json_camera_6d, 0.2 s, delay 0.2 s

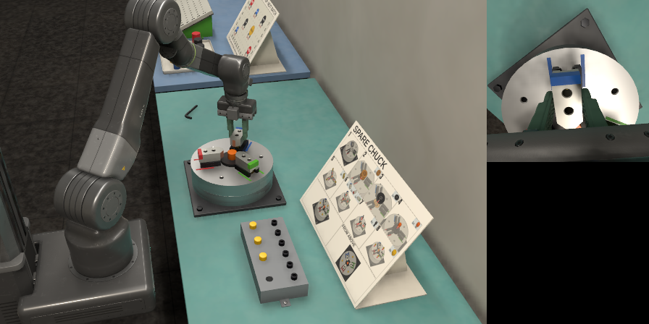R -16 -86 1671, 3 82 58, 95 16 -28, 34. Base. Camera 1051, 0 -81 -59
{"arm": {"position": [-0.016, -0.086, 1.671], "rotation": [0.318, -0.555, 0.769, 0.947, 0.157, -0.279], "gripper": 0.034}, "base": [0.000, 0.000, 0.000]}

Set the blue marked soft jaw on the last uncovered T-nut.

{"arm": {"position": [-0.016, -0.078, 1.676], "rotation": [0.318, -0.556, 0.768, 0.947, 0.141, -0.290], "gripper": 0.020}, "base": [0.000, 0.000, 0.000]}
